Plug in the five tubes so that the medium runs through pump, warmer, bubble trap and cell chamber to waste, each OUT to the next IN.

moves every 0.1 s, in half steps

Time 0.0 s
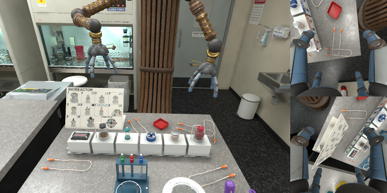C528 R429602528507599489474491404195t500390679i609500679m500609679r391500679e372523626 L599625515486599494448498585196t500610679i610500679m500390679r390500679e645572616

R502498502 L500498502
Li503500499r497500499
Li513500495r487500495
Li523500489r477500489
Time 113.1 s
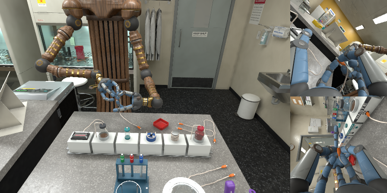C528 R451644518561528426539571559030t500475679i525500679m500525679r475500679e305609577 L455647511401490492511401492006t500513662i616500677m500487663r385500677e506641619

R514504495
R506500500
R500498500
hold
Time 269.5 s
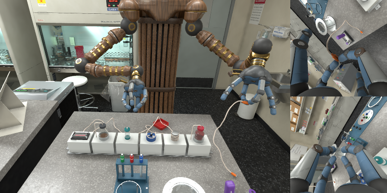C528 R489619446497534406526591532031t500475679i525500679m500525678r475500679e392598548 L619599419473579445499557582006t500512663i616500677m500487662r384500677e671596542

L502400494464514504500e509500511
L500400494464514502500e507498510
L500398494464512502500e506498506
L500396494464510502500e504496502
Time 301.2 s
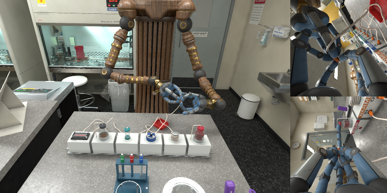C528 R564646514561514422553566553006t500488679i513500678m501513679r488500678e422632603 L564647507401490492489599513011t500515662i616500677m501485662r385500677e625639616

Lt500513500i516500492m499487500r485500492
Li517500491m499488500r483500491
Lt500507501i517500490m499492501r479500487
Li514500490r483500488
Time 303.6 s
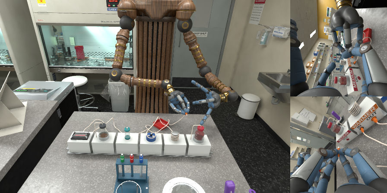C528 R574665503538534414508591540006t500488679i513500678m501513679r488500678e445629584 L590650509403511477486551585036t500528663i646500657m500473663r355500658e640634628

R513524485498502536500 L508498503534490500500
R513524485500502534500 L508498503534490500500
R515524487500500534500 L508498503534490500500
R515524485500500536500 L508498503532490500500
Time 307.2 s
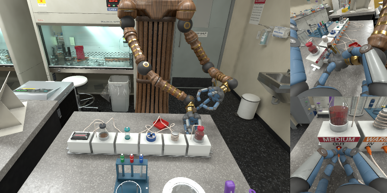C528 R585693472498548412430562535006t500488679i513500678m500513679r488500678e501608568 L600651509416538460445447565036t500528663i646500657m500473663r355500658e650629641

R493494484t500520488i473500482m500469479r528500481
R493494482t500530478i460500468m500457464r540500466
R493494476t500531477i459500466m500455462r542500464
R492494472m500455461
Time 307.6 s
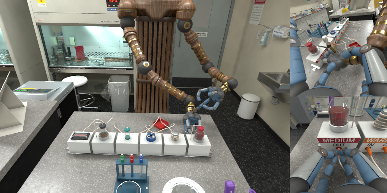C528 R585693471498548412430562536004t500489678i511500677m500513679r488500678e502608568 L600651509416538460445447565036t500528663i646500657m500473663r355500658e650629641

R490494471
R490492473
R490492469
R490492467
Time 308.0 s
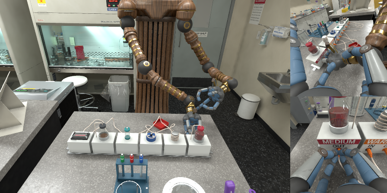C528 R585693470498549413430562536004t500490677i511501677m499513679r488500678e502607568 L600651509416538460445447565036t500528663i646500657m500473663r355500658e650629641

R490494471
R493496484
R496498498
R499500508
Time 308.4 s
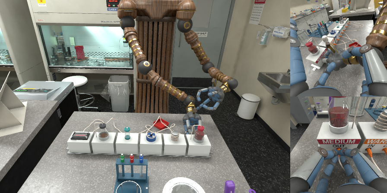C528 R585693470498548412430562536004t500490678i511501677m500513679r488500678e502608568 L600651509416538460445447565036t500528663i646500657m500473663r355500658e650629640

R499500512
R497500512
hold
hold
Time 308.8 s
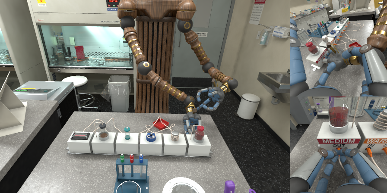C528 R585693471498547412430563535004t500490678i511500677m500513679r491496676e502608568 L600651508416538460445447565036t500528663i646500657m500473663r355500658e650629641

hold
R498496502500500500500
Rm496458464
hold
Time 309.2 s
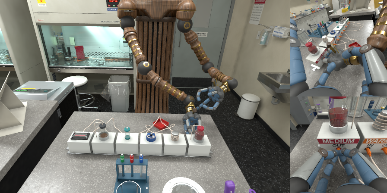C528 R585692471498547412430563535000t500491677i508499675m504510678r489497677e502608568 L599651509416538460445447565036t500528663i646500657m500473663r355500658e650629641

hold
R498498502500500500500
Rm496457463
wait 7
R498498504t500525480i467501472m496461467r536503469
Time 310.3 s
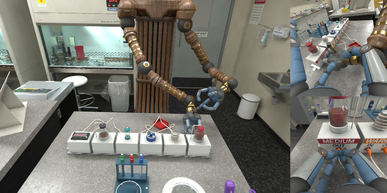C528 R585692471498547412430563535001t500490678i508499675m504511678r489497677e502608568 L600651508416538460445447565036t500528663i646500657m500473663r355500658e650629641

R498502506t500506491i488501488m496483485r515503486
R499502508502500500500t500481500i518501501m496515498r485503499
R500502508t500472502i531502504m496529501r471503502
Rm496532503r468504504
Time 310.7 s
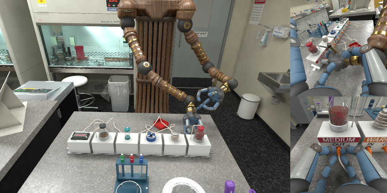C528 R585693472498548412430562536026t500475677i521500675m501521676r479499675e502608568 L600651508416538460445447565036t500528663i646500657m500473663r355500658e650629641

Rm498523503r478501504
Rm500508501r493500501
hold
Rt500499500m500498501
Rr501500500
Rm500499500
hold
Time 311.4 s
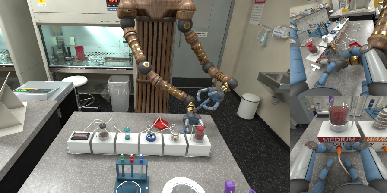C528 R585693472498548412430562536060t500460679i540500679m500540679r460500679e502608568 L600651508416538460445447565036t500528663i646500657m500473663r355500658e650629641

R496490506
R497478516
R496466530
R493452543
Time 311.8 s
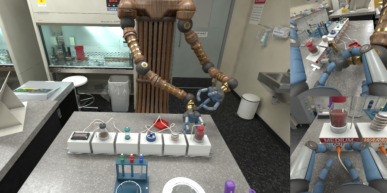C528 R585689475498548412430562536060t500460679i540500679m500540679r460500679e497609567 L600651508416538460445447565036t500528663i646500657m500473663r355500658e650629641

R483442551
R467440554
R451444553
R439450550
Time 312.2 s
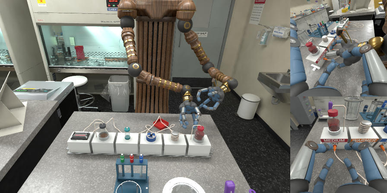C528 R578677487498548412430562535060t500460679i540500679m500540679r460500679e481611563 L600651508416538460445447565036t500528663i646500657m500473663r355500658e650629641

R437454544
R444458538
R454466533
R462474526
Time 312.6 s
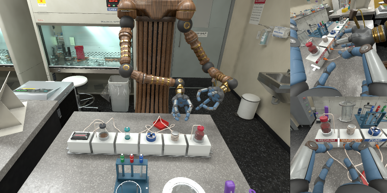C528 R566668495499548412430563535060t500460679i540500679m500540679r460500679e465612563 L600651508416538460445447565036t500528663i646500657m500473663r355500658e650629641

R473482518
R487490509
hold
R498498502500500500500
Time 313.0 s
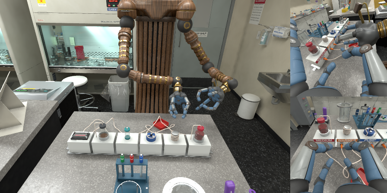C528 R563666497498548412430562536060t500460679i540500679m500540679r460500679e462612563 L600651508416538460445447565036t500528663i646500657m500473663r355500658e650629641

hold
hold
R480488501500502500500t500495500i505500500m500505500r496500500 L506490500498500494500
R460478502502504498500r495500500 L514480495493500488500
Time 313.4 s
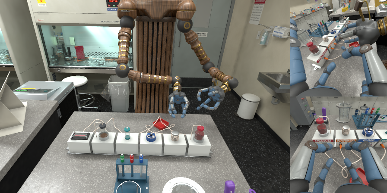C528 R560664497497548412431562536065t500458679i542500679m500542679r458500679e460612563 L601650508418540460444450566036t500528663i646500657m500473663r355500658e650628641

R438468502504506498500 L519472491489498481500
R422460501506510498500 L523470491486496475500
R414454499506514496500 L525470490484498471500
R408452502508516496500 L523470491484498471500
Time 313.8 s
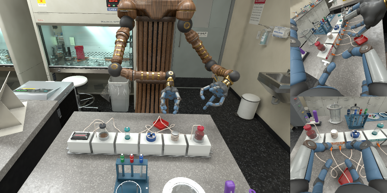C528 R546657497493551414435563543070t500455679i544500679m500545679r455500679e447611563 L606645505426549455436466569036t500528663i646500657m500473663r355500658e656624641

R408450502510516495500 L523472491486498469500
R408450500508518496500 L522474493486500469500e534470496
R406450500508520496500 L520474493486500469500e534468494
R406450500510522495500 L518476493488500469500
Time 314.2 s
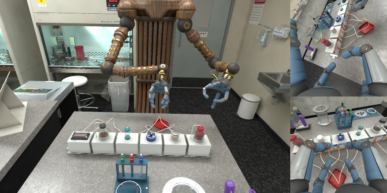C528 R523645497484558420445562556070t500455679i545500679m500545679r455500679e432609566 L613639503441561448430493571036t500528663i646500657m500473663r355500658e663618642

R406450500510524495500 L518476493488502467500
R406450500510524497500 L517476491488502467500
R408450502510524497500 L518476493490502467500
R408450502508526496500 L518476493492504466500
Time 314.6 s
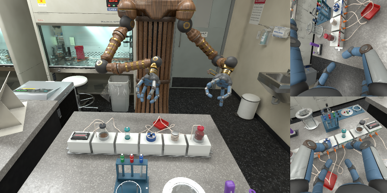C528 R502634497473565429458559569070t500455679i545500679m500545679r455500679e422607569 L618635500457570444433516572036t500528663i646500657m500473663r355500658e668612640

R406452500508526496500 L518478493494504466500e533460476
R410452500508526498500 L516478493494504468500e530460474
R426460501506522500500e465450480 L514480495494504474500
R444470501504516500500e451406457 L510484495497502480500
